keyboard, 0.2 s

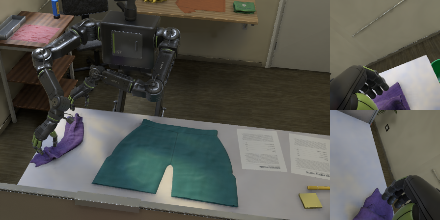R -487 1225 1326, 0 100 0, -72 0 -69, 52, tips 15 14 124, 21 81 125, 4 80 125, -13 80 122, -28 81 110. L -394 1200 1628, 1 100 -1, 98 -1 19, 49, tips 15 -15 124, 21 -79 125, 4 -79 125, -12 -79 122, -27 -81 110. Base. Camera 2027, 2 60 80, 100 -4 0

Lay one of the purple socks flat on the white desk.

R> r3 w1 ring 0 1 0 L> d1 r5
